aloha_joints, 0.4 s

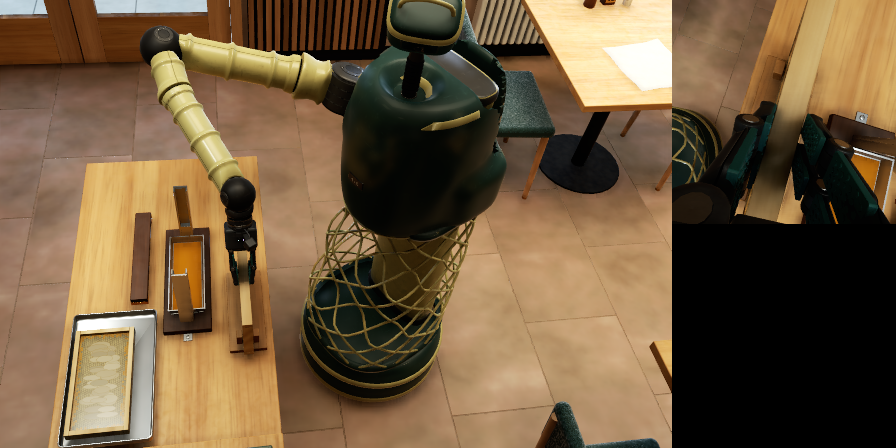R joints 108 38 69 128 83 53 32, 589 21 171, 19 34 -92, 87 -49 0, 27. Torso joints 646. Base. Camera 1121 913 1622, -44 -47 -77, -78 62 7
[1.886, 0.669, 1.205, 2.241, 1.448, 0.934, 0.553, 0.24, 0.646, 0.000, 0.000, 0.000]

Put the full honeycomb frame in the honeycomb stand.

[1.900, 0.672, 1.212, 2.244, 1.469, 0.940, 0.548, 0.00, 0.646, 0.000, 0.000, 0.000]
